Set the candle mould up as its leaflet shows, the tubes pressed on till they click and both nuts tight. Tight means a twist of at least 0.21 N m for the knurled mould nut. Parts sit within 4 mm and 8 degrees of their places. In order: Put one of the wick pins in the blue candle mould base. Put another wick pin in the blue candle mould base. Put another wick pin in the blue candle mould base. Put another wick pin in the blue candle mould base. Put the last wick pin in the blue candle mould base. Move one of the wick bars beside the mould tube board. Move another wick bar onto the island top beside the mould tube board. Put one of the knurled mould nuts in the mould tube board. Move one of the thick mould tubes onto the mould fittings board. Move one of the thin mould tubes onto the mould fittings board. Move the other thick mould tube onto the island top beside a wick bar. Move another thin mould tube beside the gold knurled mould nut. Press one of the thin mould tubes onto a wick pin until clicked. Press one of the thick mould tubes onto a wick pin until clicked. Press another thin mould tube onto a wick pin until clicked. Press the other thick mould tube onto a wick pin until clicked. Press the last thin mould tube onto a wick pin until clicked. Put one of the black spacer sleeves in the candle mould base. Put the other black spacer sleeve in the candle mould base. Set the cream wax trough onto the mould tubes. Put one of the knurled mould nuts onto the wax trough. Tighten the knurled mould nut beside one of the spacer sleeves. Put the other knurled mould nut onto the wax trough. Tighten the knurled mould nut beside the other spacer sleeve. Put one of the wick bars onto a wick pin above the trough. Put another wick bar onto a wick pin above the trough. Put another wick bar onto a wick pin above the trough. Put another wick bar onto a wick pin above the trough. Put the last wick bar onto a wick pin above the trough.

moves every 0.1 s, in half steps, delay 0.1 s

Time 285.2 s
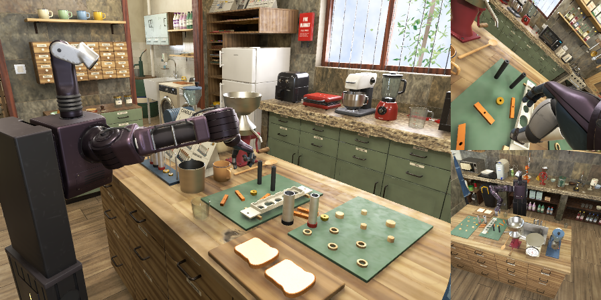C519 R517611533500600500590500543050t512508604i520570605m505570606r492534555l482532550e494550458

R598514420501530498500
R599516418501528498500
R597514418501528498500e499534461
R596512421498528499500
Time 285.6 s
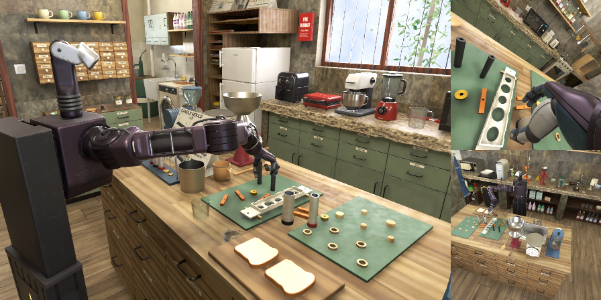C519 R537614517500600500597500525050t512508604i520570605m505570606r492534555l482532550e494555448

R587512429498526499500
R569510444499522497500
R548506460501516498500
R527502478
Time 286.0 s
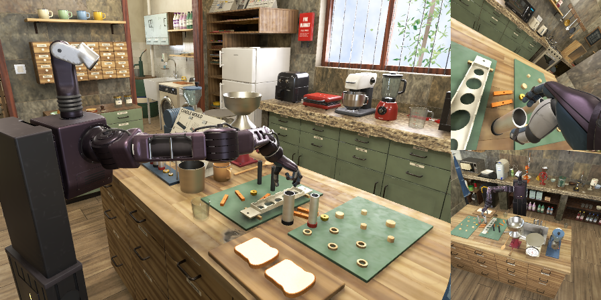C519 R554617503500600500600500507050t512508604i520570605m505570606r492534555l482532550e494560444

R510500491501504498500
hold
R497498501
hold
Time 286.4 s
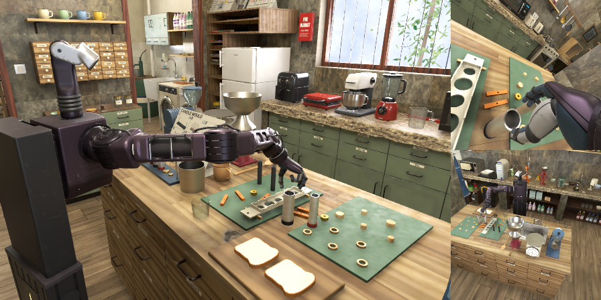C519 R556617501500600500600500506050t512508604i520570605m505570606r492534555l482532550e494560444

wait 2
R495522502
R492546506499500502500
R492558504
R495552502e504512514
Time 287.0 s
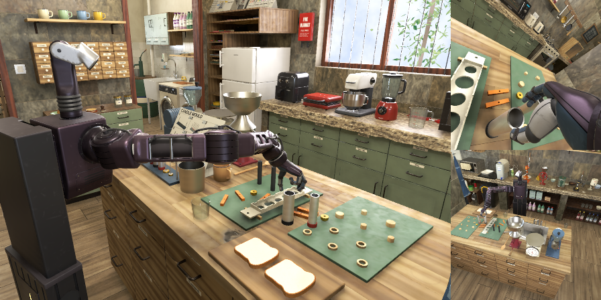C519 R555621502500600500600500506050t512508604i520570605m505570606r492534555l482532550e495562445

R498532499e501502509
Re499500502
hold
hold
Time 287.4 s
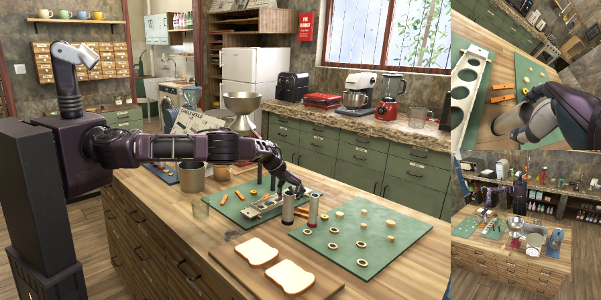C519 R555628502499600500600501506050t512508604i520570605m505570606r492534555l482532550e495563447

hold
Rt500506500i500495500m500495500
hold
Rt500506500i500495500m500495500
Rt500504500i500495500m500494500
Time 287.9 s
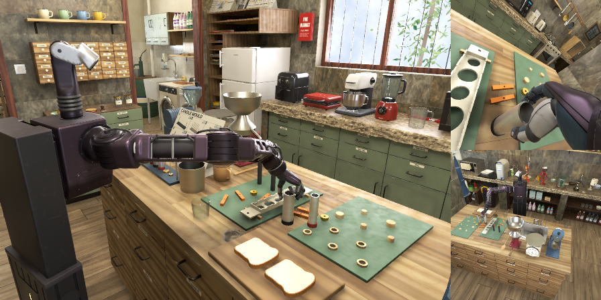C519 R555628502499600500600501506042t512512604i520567605m505567606r492534555l482532550e495563447

Rt500504500i500495500m500494500
Rt500501500i500495500m500494500
Rt500499500i500498500m500500499
Rt501513498i499495499m500493498r500500499l500501499
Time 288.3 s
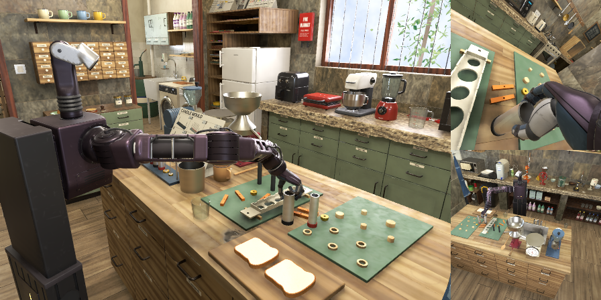C519 R555628502499600500600501506036t512514605i520562605m505562606r492534555l482532550e495563447

Rt502528492i499489497m500488495r500500497l500500498
Rt504537486i498484495m499483493
R496498501t503535487m499483493l501500498
Ri498482495m500481493r500500498l501500498
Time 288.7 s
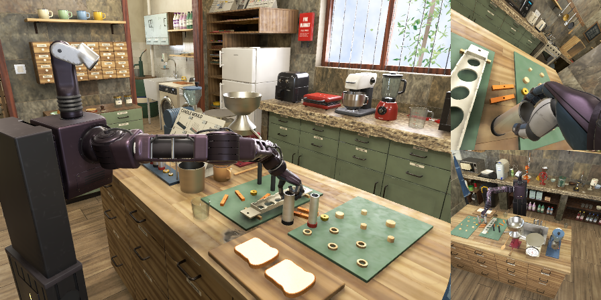C519 R555628502499600500600501506032t513517604i520561605m504561605r492534553l482532548e495563447

Rt503534487i498481495r500500498
Rm500481493r500500498l500500498
hold
Rr500500498l500500498
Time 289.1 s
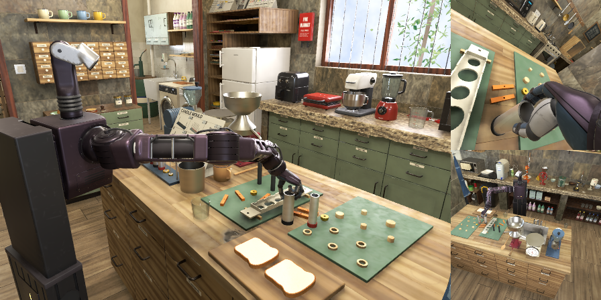C519 R555628502499600500600501506032t512516604i521561605m505561605r492534551l483533546e495563447

Re501492504
Re501484509
Rr499501498l500501499e500480511
Re500480511
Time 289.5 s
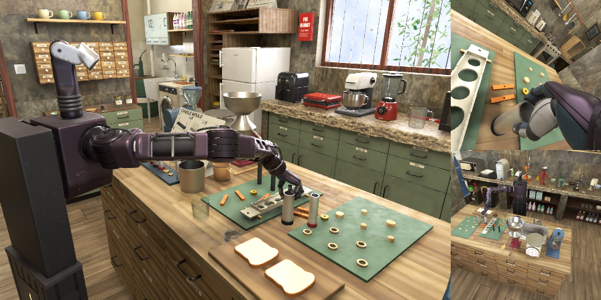C519 R555628502499600500600501506032t512516604i520561605m505561605r492534549l482533544e495562447

hold
hold
hold
R495468502e498500489
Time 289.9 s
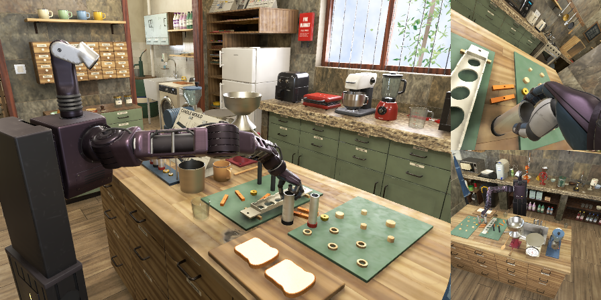C519 R555628502499600500600501506032t512516604i520561605m505561605r491535548l482534544e495559449

R486438510498496499500e495500477
R459420532501490498500e496500475
R433424553500482500500e498494489
R411440572500478500500
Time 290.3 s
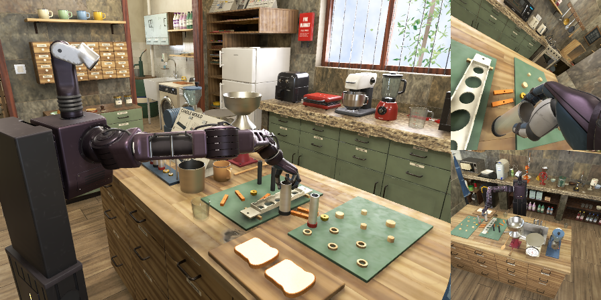C519 R550618506500600500600500510032t512516604i520561605m505561605r491535548l482534544e495559446

R400456584500474500500
R395466588500472500500
R395466588500472500500e501468540
R393466587499472502500e499464551
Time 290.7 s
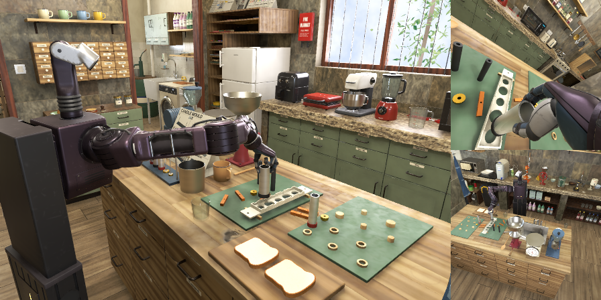C519 R532609522500600500596500527032t512516604i520561605m505561605r491535548l482534544e495556448

R393466587499472502500e498466561
R393468587499472502500e496470560
R395466586500472500500e492468565
R395466586500472500500e487470572
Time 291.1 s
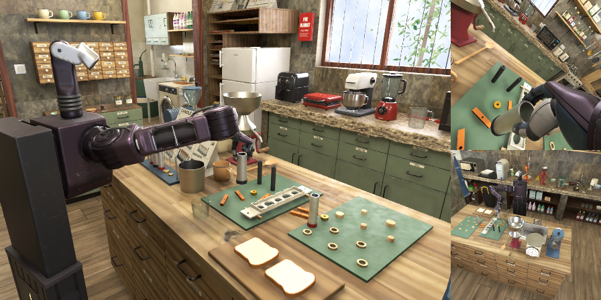C519 R512603539500600499590500544032t512516604i520561605m505561605r491535548l482534544e494549459

R395466586502472501500e477454577
R393468585502472501500e472454579
R394466584500474500500e468460580
R393466585500474500500e464472583
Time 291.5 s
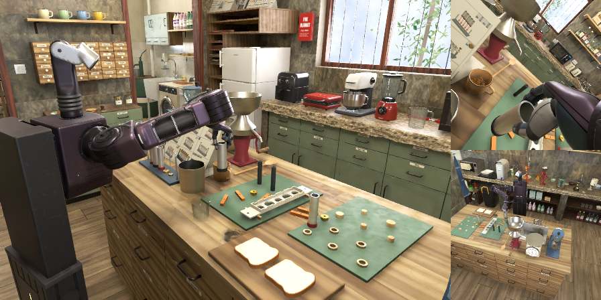C519 R492597556501600500580500560032t512516604i520561605m505561605r491535548l482534544e490541474

R395466586500472500500e460476583
R395466588500472500500e456480582
R395466586500472500500e451484580
R394466584502472501500e447488579
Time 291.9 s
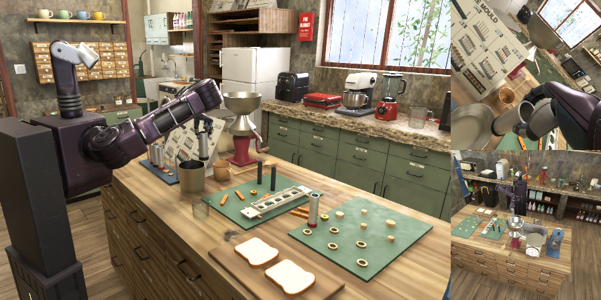C519 R472591573501600499568500574032t512516604i520561605m505561605r491535548l482534544e483536491

R393466585502472501500e441492577
R393466585502472501500e435496577
R393466585500472500500e428500577
R393466585500472500500e420504576
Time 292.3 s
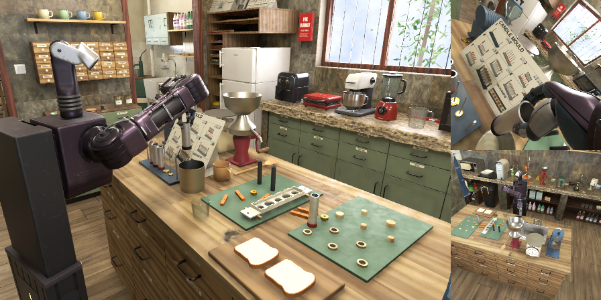C519 R452584590500600499553501585032t512516604i520561605m505561605r491535548l482534544e471534507

R394468584502472501500e415508572
R393474585502472501500e413530573
R399488581502474501500e414550569
R426538561502482501500
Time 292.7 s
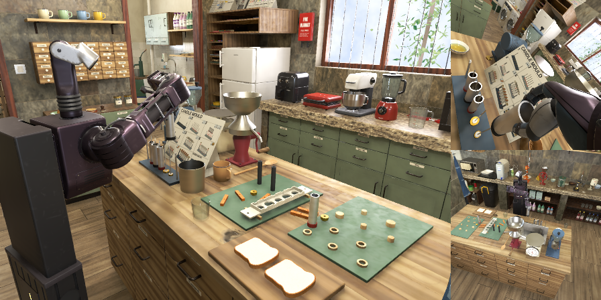C519 R432579607500600499536501593032t512516604i520561605m505561605r491535548l482534544e455537521

R456590535503488499500
R483624513e507584524
R495634502e521600512
R501632498e518602510
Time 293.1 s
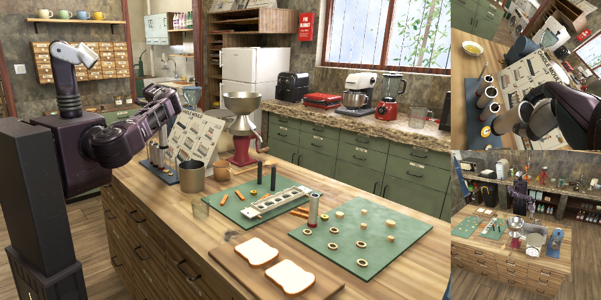C519 R424596613501600499529501596032t512516604i520561605m505561605r491535548l482534544e447550530

R501624498e511594504
R497598497
R497570497e500562500
R499538497e501542496
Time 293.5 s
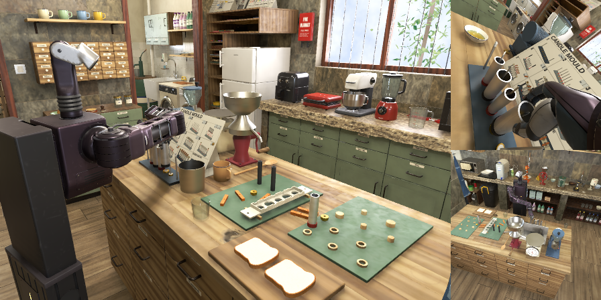C519 R424618614501600500529500596032t512516604i520561605m505561605r491535548l482534544e450568531

R501516498
hold
hold
hold
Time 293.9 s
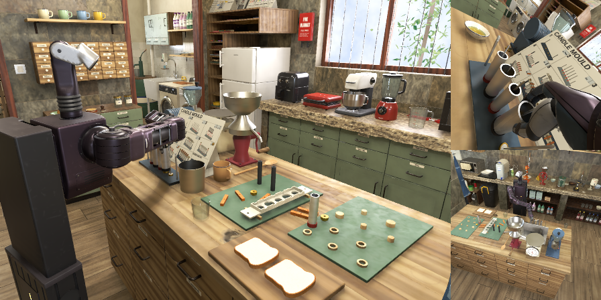C519 R424622613500600500529500596032t512516604i520561605m505561605r491535548l482534544e450573531

hold
hold
hold
Rt504535486m500482493r500501499l500501499
R499500497
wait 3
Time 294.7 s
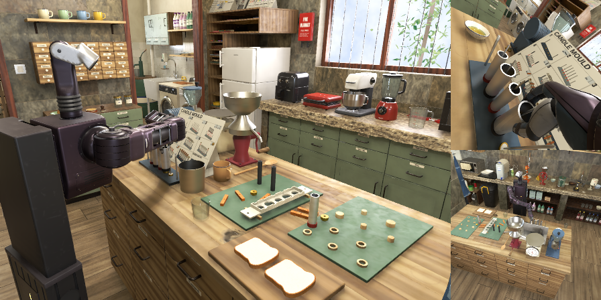C519 R424622613500600500529500596032t512516604i520561605m505561605r491535547l482535543e450573531

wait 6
R498500499
R500502500499500502500
R500506500
R500508500
R498508499
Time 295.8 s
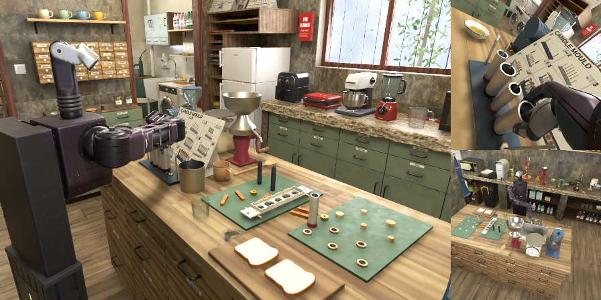C519 R425623613500600499529501596032t512516604i520561605m505561605r491535547l482535543e450574531

R496506499
R497504497
hold
hold
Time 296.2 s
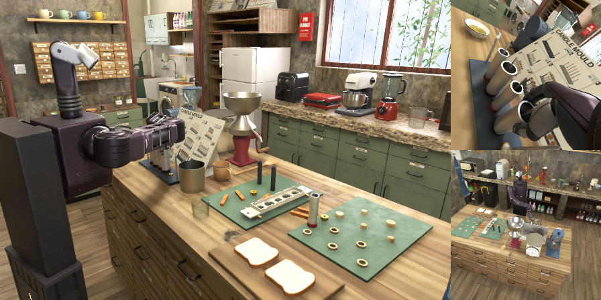C519 R425624613500600499529501596032t512516604i520561605m505561605r491535547l482535543e450575531

hold
R498500499
R498504499
R498508499
R498512499
R498516499500500500500
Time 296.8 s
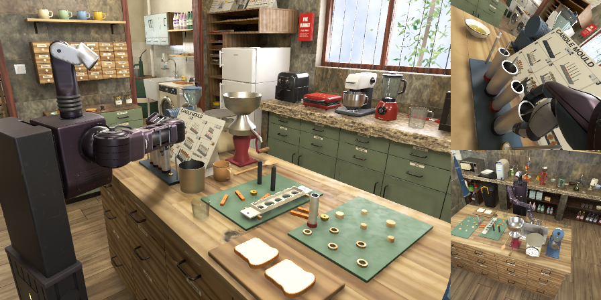C519 R425625613500600500529500596032t512516604i520561605m505561605r491535547l482535543e450575531

R498520499
R500524500
R500526500t505535487i497481494m500483494r500501500l500501500
R500530500
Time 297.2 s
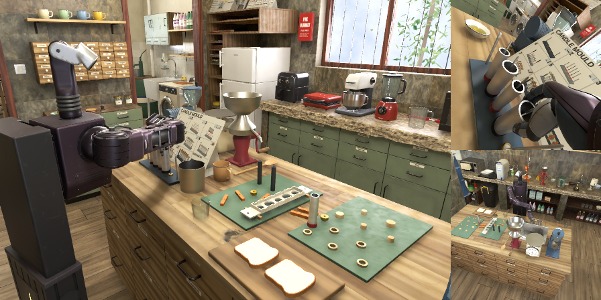C519 R424625613500600501529500596032t512516604i520561605m505561605r491535547l482535543e449576531

R500526500499500502500
Rt503535487i498483495m499482493
R498518499
R498512499
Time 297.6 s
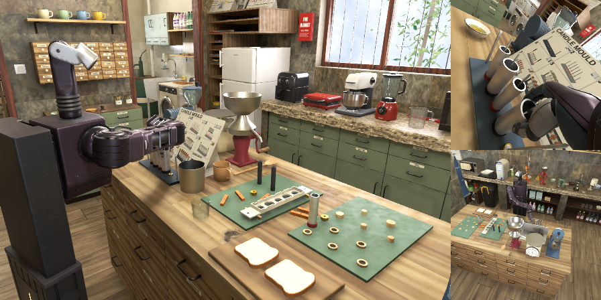C519 R425627613499600501528499596032t513516604i520560605m505560605r491536547l481536543e450577531

R498508499
R498502499
R498502499
R498502499
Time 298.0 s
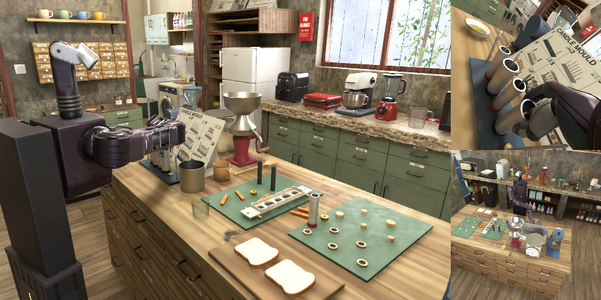C519 R425627613499600501529500596031t513516604i521560605m505560605r491536547l481536543e450577530

hold
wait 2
Re499480502
Re495466507
Re494454506
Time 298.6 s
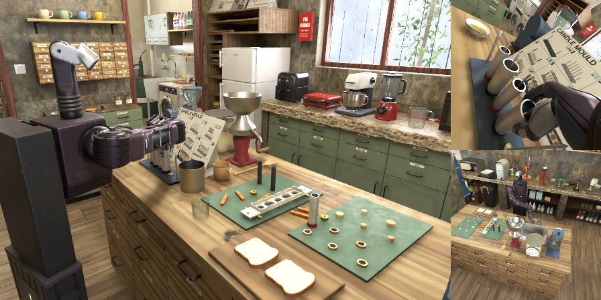C519 R425627614499600501529500596031t513516604i521560605m505560605r491536547l481536543e450576531

Re491462507
hold
hold
hold
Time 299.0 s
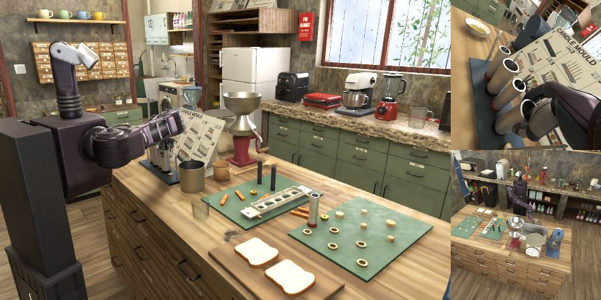C519 R425627614499600500529500596031t513516604i521560605m505560605r491536547l481536543e449568531

R498500499t502527492i498487497m500487496
R498498499t501510498i499495499m500495499
R498496499t500499500i500501500m500501500e500510500
R498490499t500497500i500503500m500503500e502508501
R498468499t500496500i500505500m500505500
R497438497i500505500m500505500r500498502l501498502
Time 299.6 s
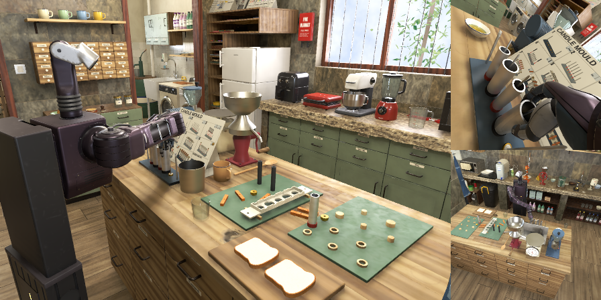C519 R425626614499600500529500596036t513513604i521562605m505562605r491536547l481536543e449569531

R500404494t500499500i499502500m500502500r500499503l501497503e514484496
R510386489500502500500t500501500r500498505l500499503e520468490
R544406465500508500500m501500500r500500504l500499502e553458470
R574440439501510498500t500502500r500500502l500500502e581456452
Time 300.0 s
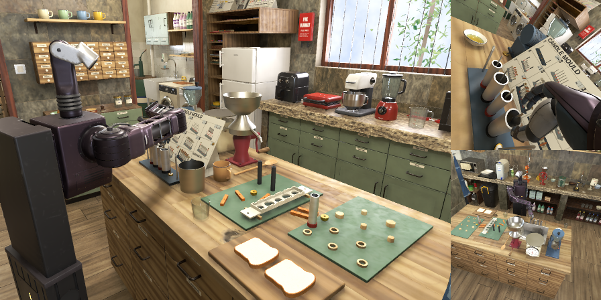C519 R425610613499600500529500596042t513511604i520566605m505566605r492535550l482533545e452565530

R599476418498512499500r500500502e603478430
R608496411498514499500e600480421
R608508411498516499500r500500502l500500501e592480414
R608510411498516499500r500500502l500500501e582482412
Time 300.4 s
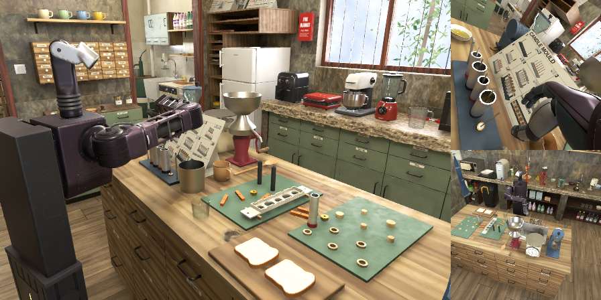C519 R442603599499600501536500593040t513513604i520566605m506566605r492534553l482533547e469558518

R605510412497514501500l500500501e575492408
R608510411497514501500l501500501
R608510411498514499500l501500501
R608510411498516499500l500500501
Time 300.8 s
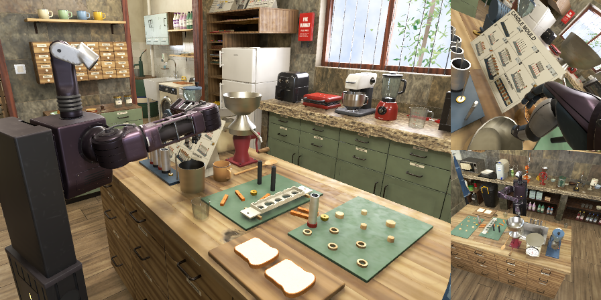C519 R463605582499600501545500589040t513513604i520566605m506566605r492534555l482533548e484556500

R605510414498514499500l500500501e542504398
R605510414498514499500
R605508414500514500500
R605506414500516500500
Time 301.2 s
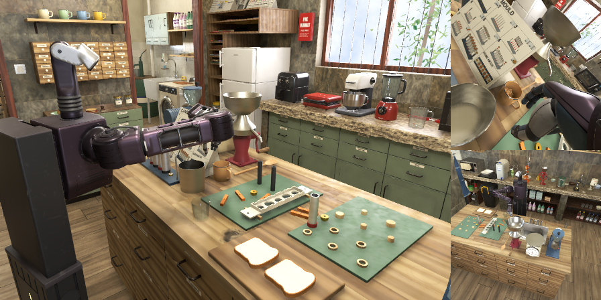C519 R485607565499600500554500584040t513513604i520566605m506566605r492534555l482533550e493558480

R605508414500516500500
R605508414499514497500
R605508414499514497500
R605508412498514499500
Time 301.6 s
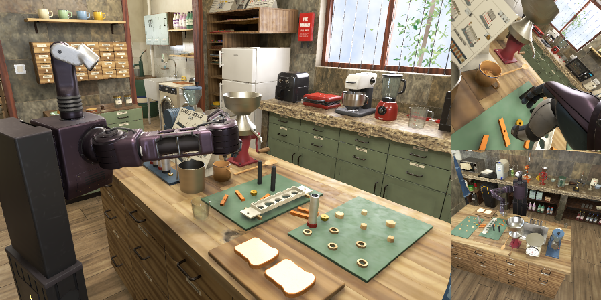C519 R506608548499600501562500579040t513513604i520566605m506566605r492534555l482533550e496562462

R607508413498516499500
R607508415500514500500e493506440
R607508415501514498500e493504449
R605508414501514498500e493502459
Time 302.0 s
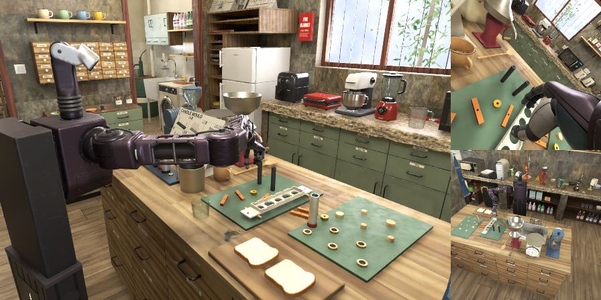C519 R527610531499600500569501572040t513513604i520566605m506566605r492534555l482533550e495564448

R605508412499516497500
R605506414498516499500
R605508414500514500500
R605508414501514498500
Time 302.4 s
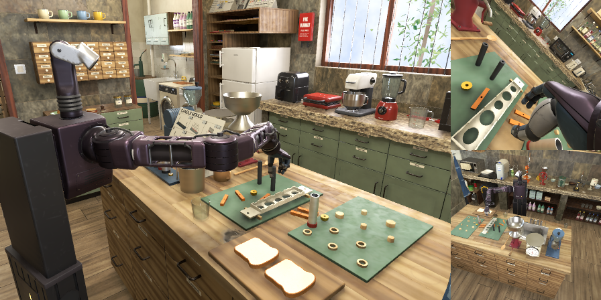C519 R548612514500600500576500565040t513513604i520566605m506566605r492534555l482533550e494565442

R603506418499514497500
R595506423499514497500
R576506440499512497500
R554504455499508497500
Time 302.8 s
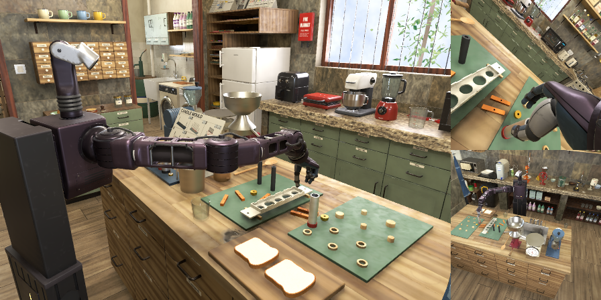C519 R568614498499600500581501558040t513513604i520566605m506566605r492534555l482533550e495567445

R530500476
R510498491501502498500
hold
hold
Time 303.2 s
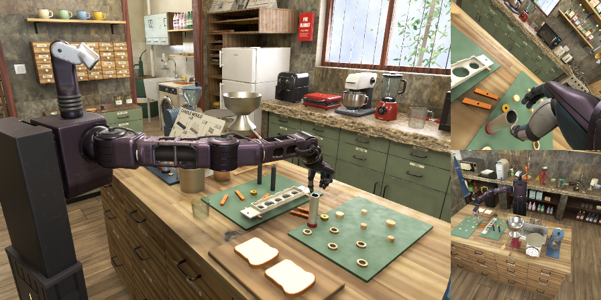C519 R576614491500600500583500555040t513513604i520566605m506566605r492534555l482533550e496568451

hold
hold
R497498501
hold
hold
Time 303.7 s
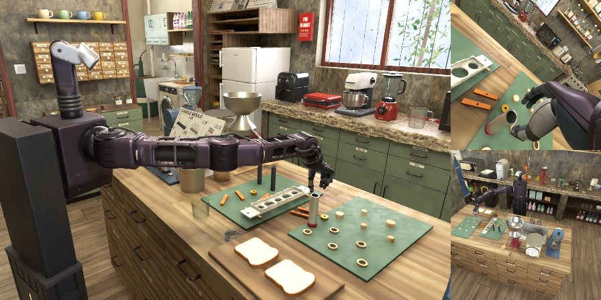C519 R576614491500600500584500555040t513513604i520566605m506566605r492534555l482533550e496568451

hold
hold
R496498501
R493498502
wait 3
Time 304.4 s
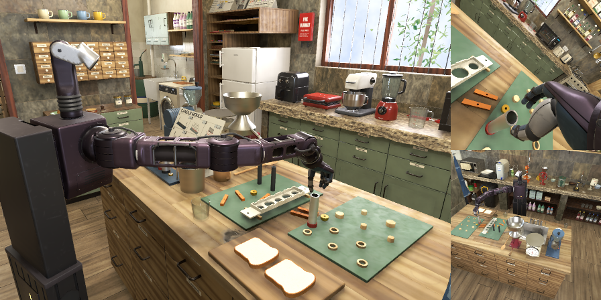C519 R576614492500600500584500555040t513513604i520566605m506566605r492534555l482533550e496568450

R492522506
R488546509499500502500
R489560507
R494552504
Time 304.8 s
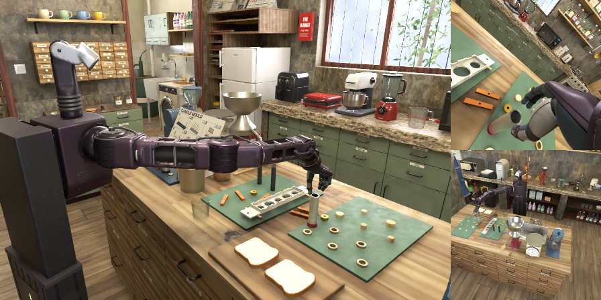C519 R575619492500600500584500555040t513513604i520566605m506566605r492534555l482533550e496570450

R496532501
hold
hold
hold
